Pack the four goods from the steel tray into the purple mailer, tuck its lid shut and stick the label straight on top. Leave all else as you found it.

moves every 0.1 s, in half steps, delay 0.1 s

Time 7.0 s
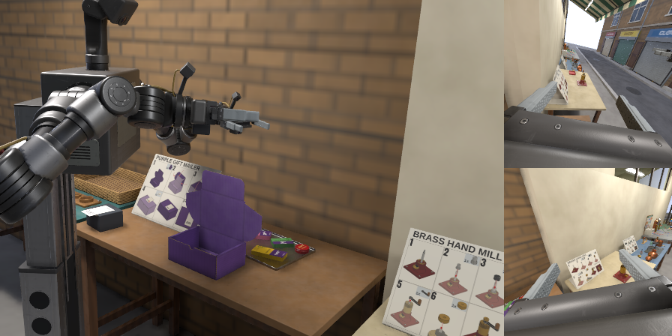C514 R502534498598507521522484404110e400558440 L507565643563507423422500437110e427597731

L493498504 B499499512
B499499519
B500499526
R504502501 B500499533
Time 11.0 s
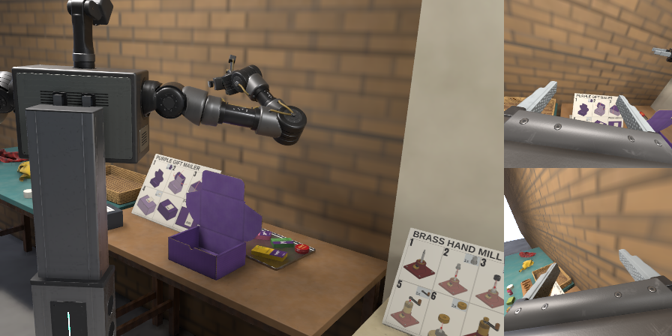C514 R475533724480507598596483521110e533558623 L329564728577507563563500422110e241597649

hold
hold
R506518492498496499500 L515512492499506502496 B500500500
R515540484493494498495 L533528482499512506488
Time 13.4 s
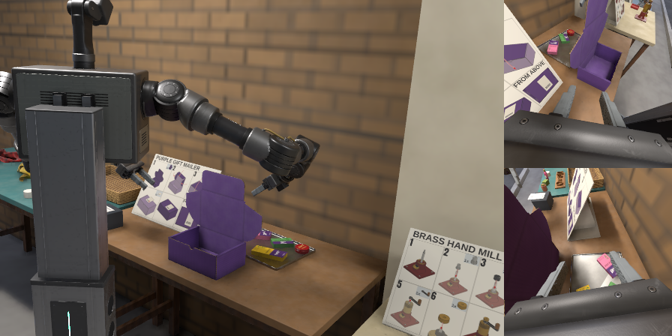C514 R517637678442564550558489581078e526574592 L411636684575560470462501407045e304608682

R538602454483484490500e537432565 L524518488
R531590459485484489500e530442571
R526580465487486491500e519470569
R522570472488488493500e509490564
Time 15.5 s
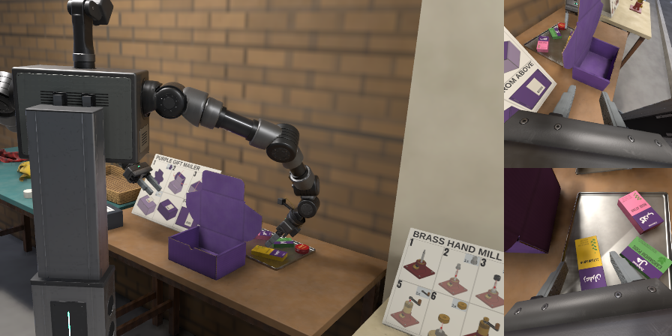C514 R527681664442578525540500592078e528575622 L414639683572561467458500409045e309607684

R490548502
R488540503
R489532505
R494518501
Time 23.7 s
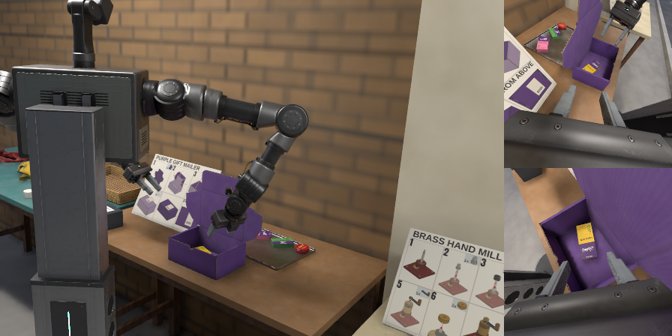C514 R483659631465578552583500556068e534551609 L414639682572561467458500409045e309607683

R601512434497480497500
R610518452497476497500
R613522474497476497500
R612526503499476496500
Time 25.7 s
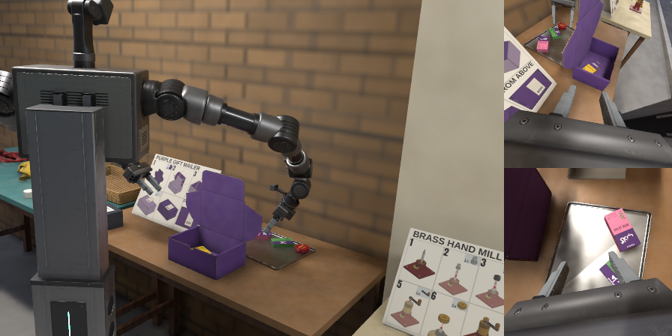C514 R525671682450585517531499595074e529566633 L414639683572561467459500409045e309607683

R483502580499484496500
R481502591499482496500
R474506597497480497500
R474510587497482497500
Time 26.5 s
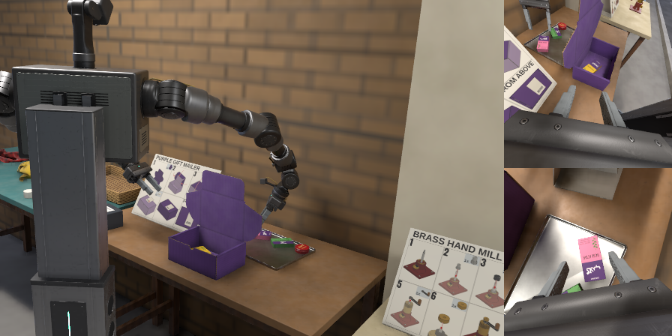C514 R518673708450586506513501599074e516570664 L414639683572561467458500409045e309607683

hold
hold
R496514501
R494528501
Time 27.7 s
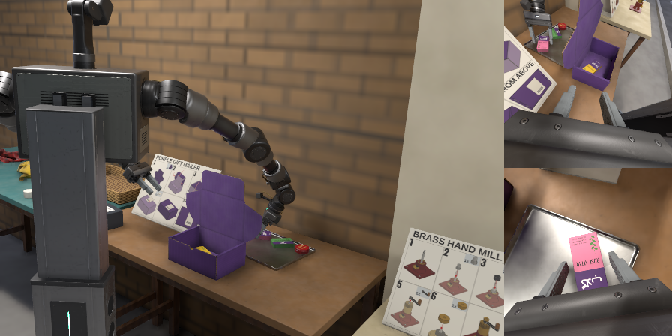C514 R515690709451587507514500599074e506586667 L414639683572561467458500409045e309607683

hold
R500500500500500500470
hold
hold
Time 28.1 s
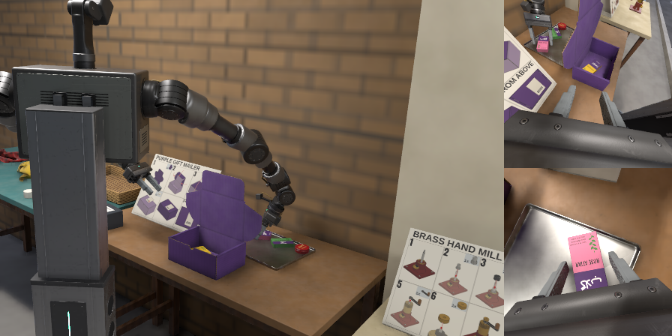C514 R515690709451587507514500599074e505586667 L414639683572561467458500409045e309607683

hold
hold
hold
hold
hold
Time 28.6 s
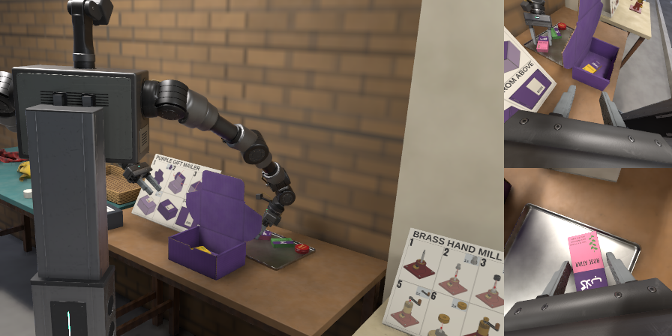C514 R515690709451587507514500599052e505586667 L414639683572561467458500409045e309607683

hold
hold
hold
R500500500500500500490
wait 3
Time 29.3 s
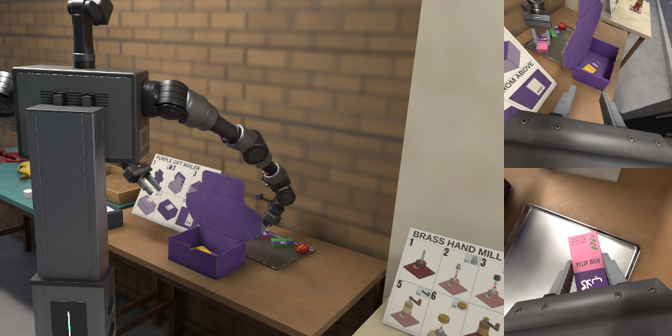C514 R515690709451587507514500599051e505587667 L414639683572561467458500409045e309607683

hold
R501482496500502500500
R503464487500504500500
R513450462500510500500
R523450433500514500500
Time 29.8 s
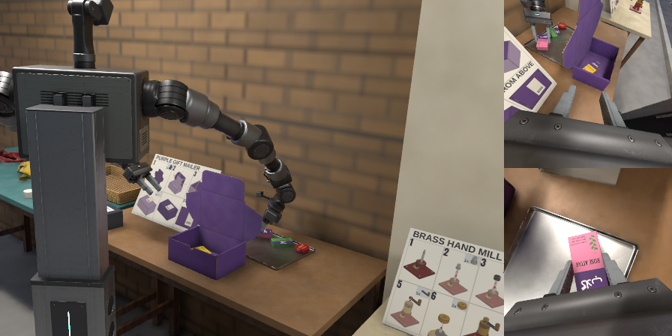C514 R515685706451587508517500599051e513578663 L414639683572561467458500409045e309607683

R531456408500520500500
R535466392500522502500
R533474385500524502500
R531478383500524502500
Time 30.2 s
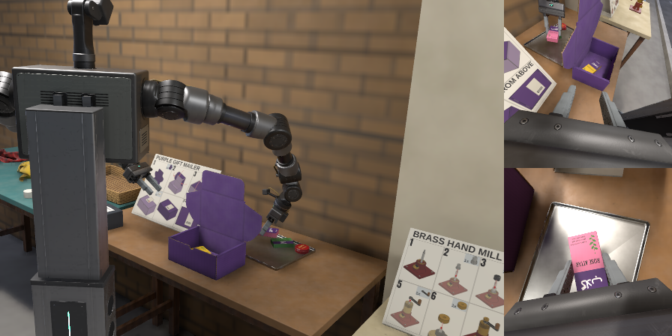C514 R522679687453587515531500595051e527566643 L414639682572561467458500409045e309607683

R529478382500524500500
R525480383500524500500
R522482379500524500500
R517482378500524502500
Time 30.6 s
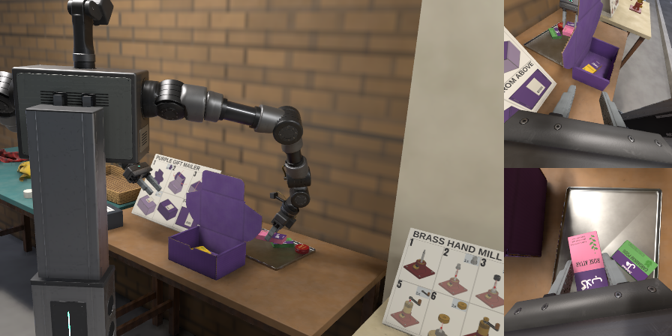C514 R527675664456587523546500589051e533556625 L414639683572561467458500409045e309607683

R512480380500522502500
R505480379500524500500
R497480377500524500500
R487478380500524500500
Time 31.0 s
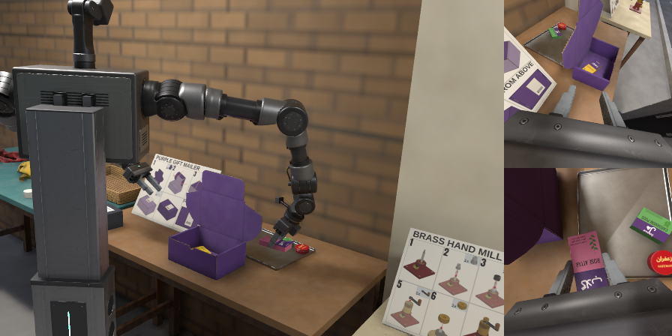C514 R529672642460587529559500581051e534549616 L414639683572561467458500409045e309607683

R471476383500524500500
R455474394500524500500
R432472416500524502500
R411472440500522502500
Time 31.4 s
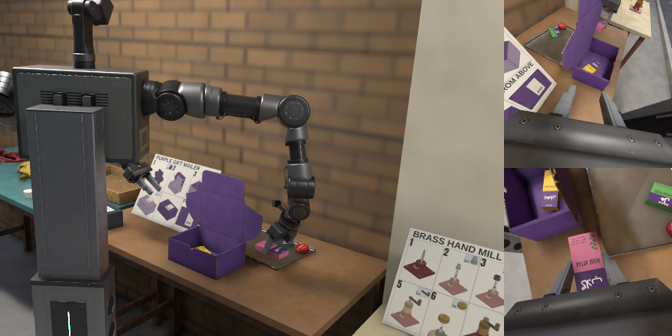C514 R521667621465587535571500570051e535545612 L414639682572561467458500409045e309607683

R393474477500522502500
R385476508500524500500
R386480538500524500500
R392486555500522500500
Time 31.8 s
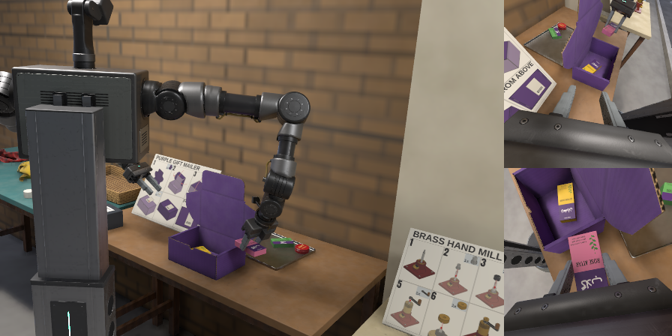C514 R500662620472587540581500558051e535544612 L414639682572561467458500409045e309607683

R398490570500518502500
R402494580500514502500
R410498586
R413502589
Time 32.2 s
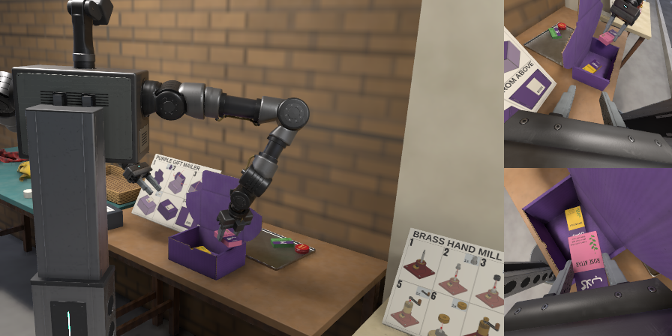C514 R482661634475587543587500550051e534550614 L414639682572561467458500409045e309607683

R419506590
R427510588
R443512572
R461512551
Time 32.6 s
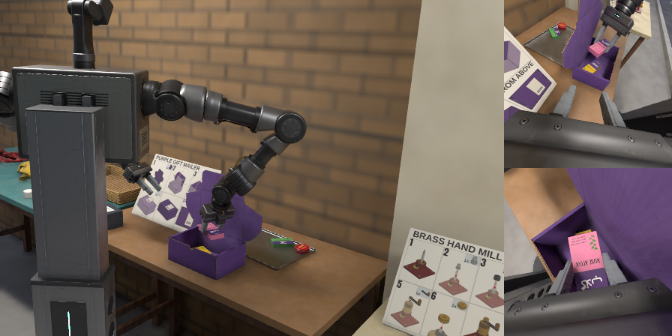C514 R468663651475587543587500550051e533560620 L414639683572561467459500409045e309607683

R480508526
hold
hold
hold
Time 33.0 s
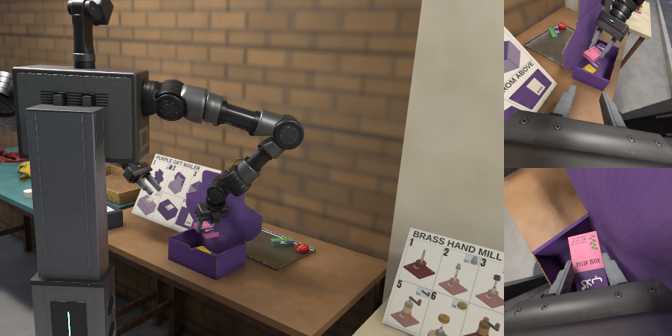C514 R465664654475587543587500550051e532563622 L414639682572561467458500409045e309607683

hold
R500518500
R500540500502502500500
R500568500
R500582500
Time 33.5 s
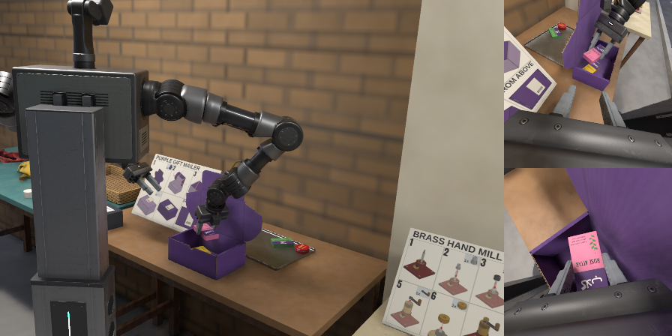C514 R465669654475586544587500549051e530568623 L414639683572561467458500409045e309607683

R500576500
R500558500
R500542500
R500532500
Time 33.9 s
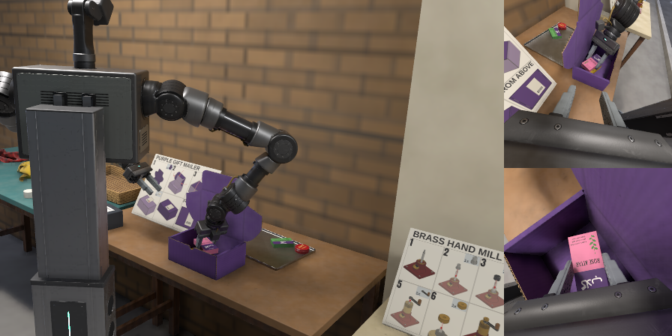C514 R465682654475586544587500549051e527578625 L414639683572561467458500409045e309607683

R500518500
hold
hold
hold
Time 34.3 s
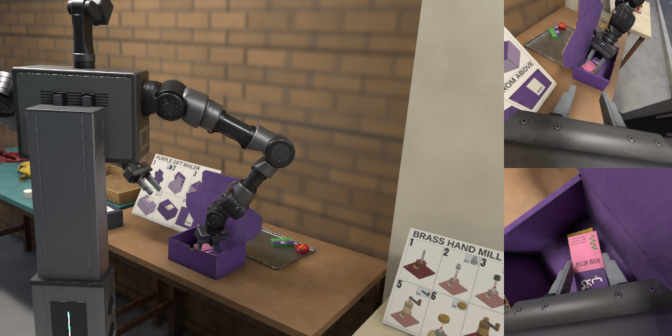C514 R465686654476586544587500549051e526580626 L414639683572561467458500409045e309607683

R500500500500500500514
hold
hold
hold
hold
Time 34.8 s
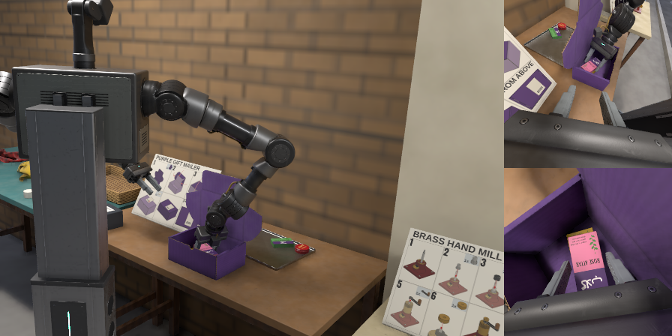C514 R465686654476586544587500549065e526580626 L414639683572561467458500409045e309607683

hold
R500488498
R500470498498498500500
R500440498
R500412500
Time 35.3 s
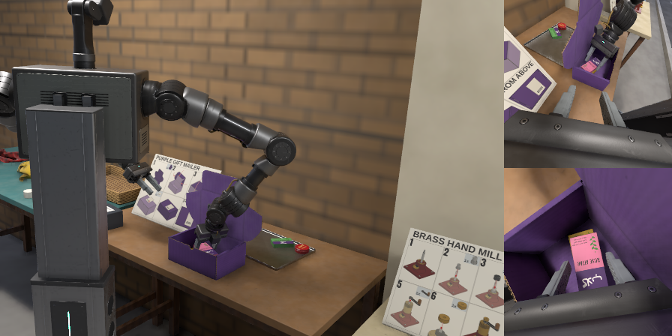C514 R465681654475587543587500550065e528575625 L414639683572561467458500409045e309607683

R503406495
R506422490
R516446473500500500503
R532466453
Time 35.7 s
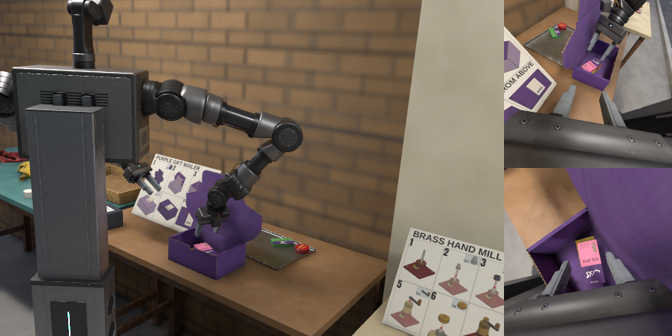C514 R466665652475587543587500550065e532563621 L414639682572561467458500409045e309607683

R553480429500500500507
R569488413
R582492408500500502504
R591496410
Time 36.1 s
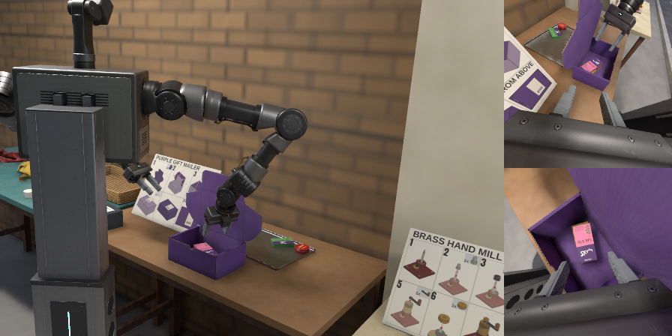C514 R479662637475587543587500550076e534553615 L414639682572561467458500409045e309607683

R600500420500500500503
R607504433
R616506451502502500504
R620510470
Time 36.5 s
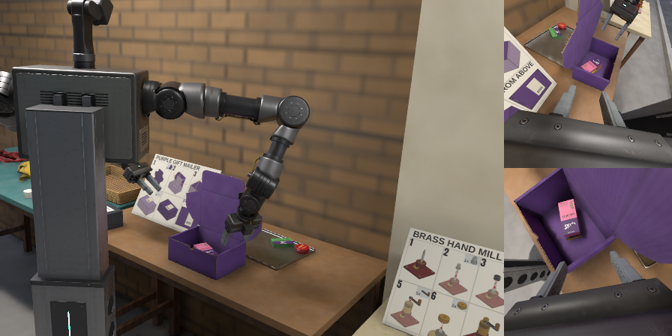C514 R499663624475587543587500549083e534546612 L414639683572561467458500409045e309607683

R622512495504506501504
R621514522507512502500
R613514550509514502503
R603512574511514501500
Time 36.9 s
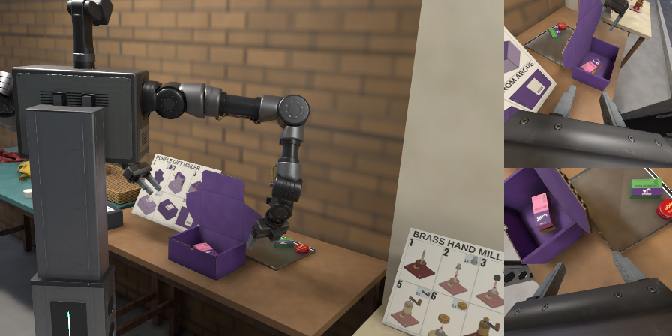C514 R522665627476584548590500544090e534547612 L414639682572561467459500409045e309607683

R589512593511514501504
R575512605511516503500
R561510615511516503503
R550508620511516501500
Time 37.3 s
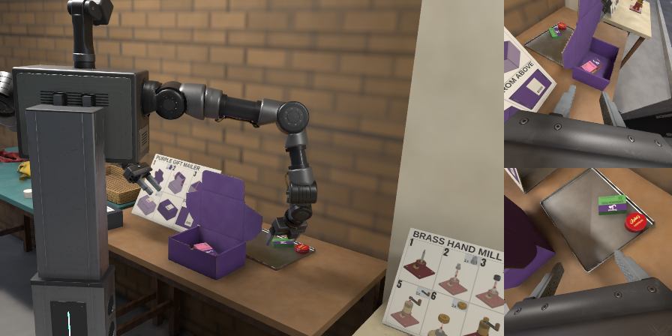C514 R537667646479580556593500536097e534552614 L414639682572561467459500409045e309607683

R536508623511516501500
R525508628509514502500e496528528
R515512628509514504500e493534539
R506514626511514501500e491538539
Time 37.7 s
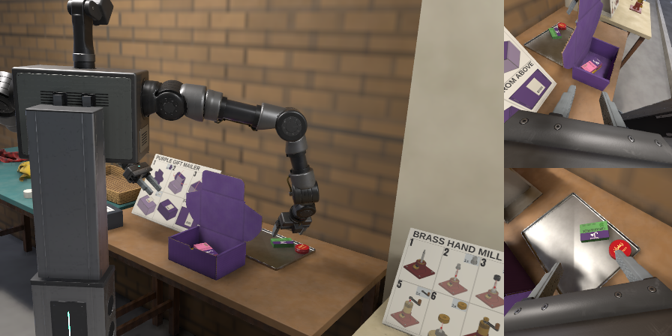C514 R543669670483576563596500526097e533557619 L414639682572561467459500409045e309607683

R499520605509514502500
R496522575506510501500
R496518542504506501500
R497510519
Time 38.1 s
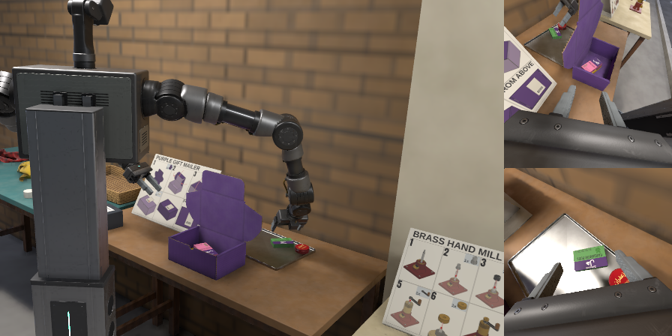C514 R542673686486572568598500520097e531565625 L414639683572561467459500409045e309607683

R498504507
hold
hold
R499512502
R496528507500502500503
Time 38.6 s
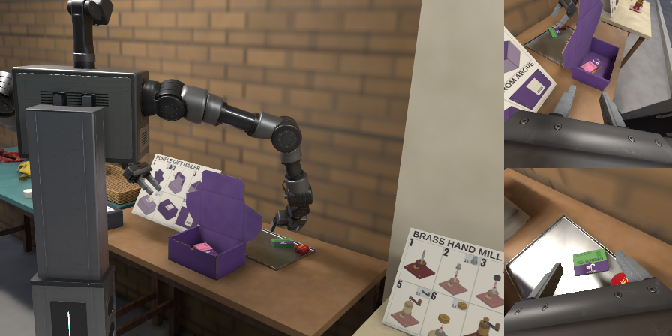C514 R542674687486572568598500519097e531566626 L414639683572561467458500409045e309607683

R493544514
R492552518
R493552520
R494546518500500498500
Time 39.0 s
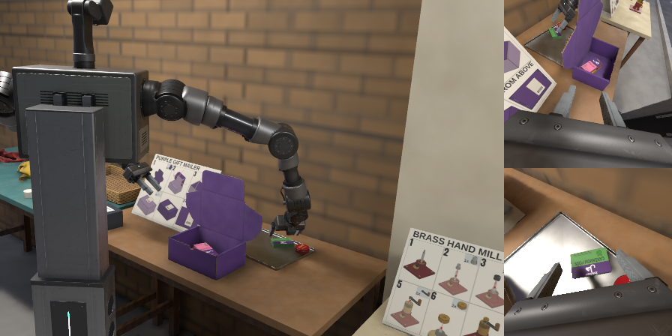C514 R541682690487572568598501519100e527576629 L414639683572561467459500409045e309607683

R496538516
R497530511
R498518507
hold
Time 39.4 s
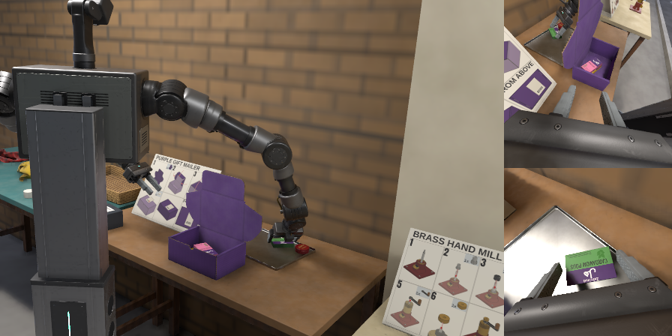C514 R540689693487572568598500519100e523583631 L414639683572561467458500409045e309607683

hold
R500500500500502500477
hold
R500502500
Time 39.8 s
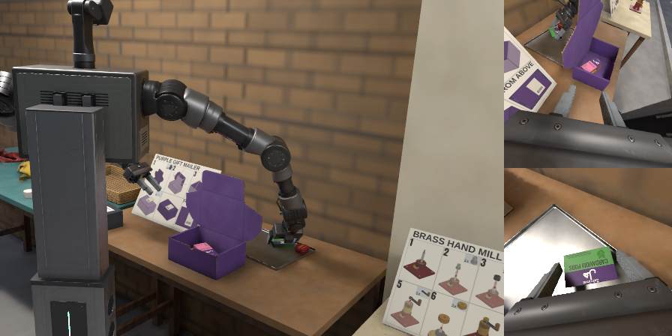C514 R540690693488572568598500518100e523583631 L414639682572561467458500409045e309607683

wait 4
R500500500500500500492
hold
hold
R500482498500498500500
R498462490502496500500
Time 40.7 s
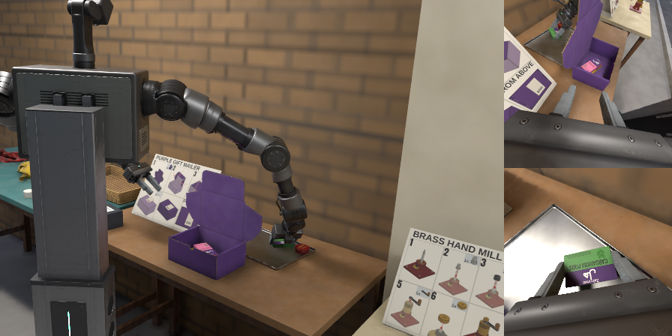C514 R540690693488572568598500518083e523583631 L414639682572561467458500409045e309607683

R500446465502494500500
R496446433500492500500
R493452405500490500500
R489462387500488502500
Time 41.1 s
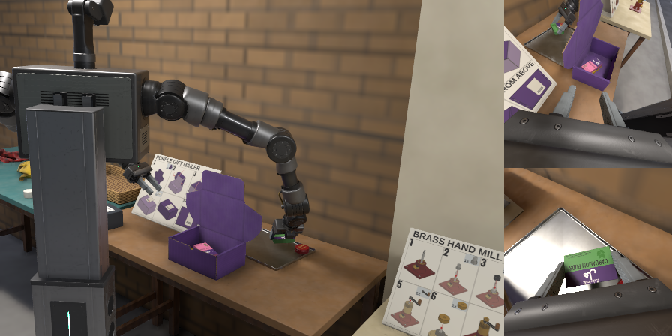C514 R540681685486572568598499522083e529571625 L414639683572561467458500409045e309607683

R483470381500486502500
R479476382500486502500
R473478381500486500500
R469478382500488500500
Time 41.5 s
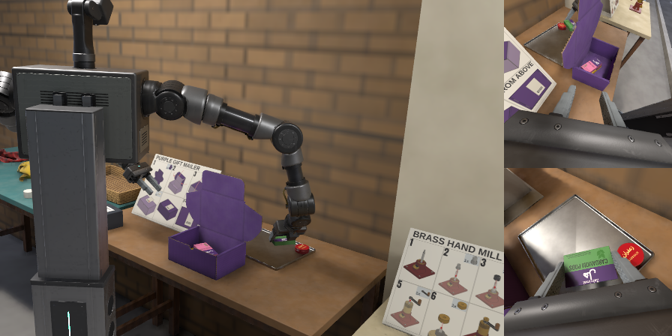C514 R537675662479572566595500530083e531565617 L414639682572561467458500409045e309607683

R461478384500488500500
R453478386500488502500
R444476390500488502500e499504480
R433476397500488502500e499502480
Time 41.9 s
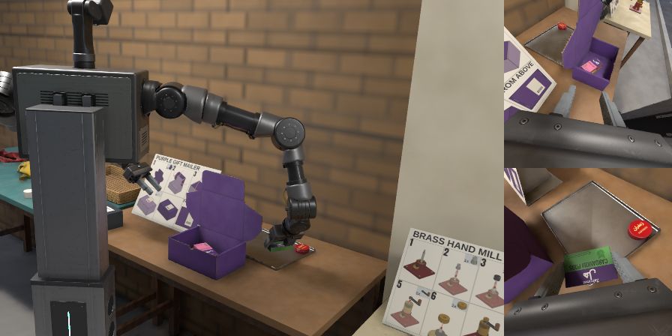C514 R529671640474572564593500537083e532564612 L414639682572561467458500409045e309607683

R420474410500488500500e501496479
R407474424500488500500e501490479
R394472448500488500500e502486485
R387472474500492502500
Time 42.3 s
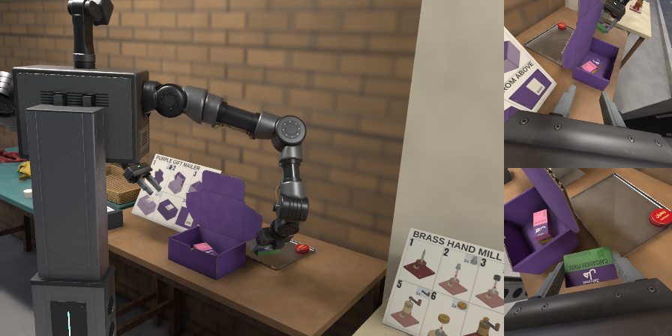C514 R514666623470572562590499544083e532562609 L414639683572561467458500409045e309607683

R382476506
R384480533500498502500
R390486556
R396490571
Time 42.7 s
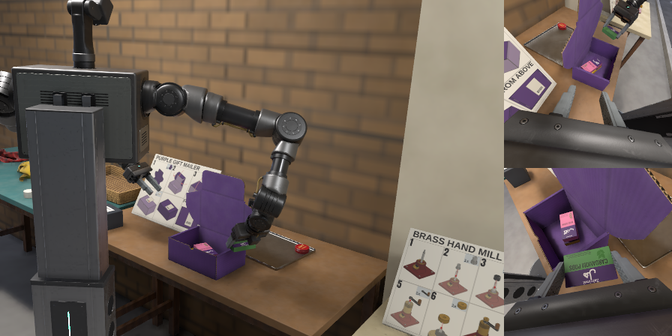C514 R493662625469572562589499546083e532560609 L414639682572561467458500409045e309607683

R405496583
R413500589
R420506594
R429510589
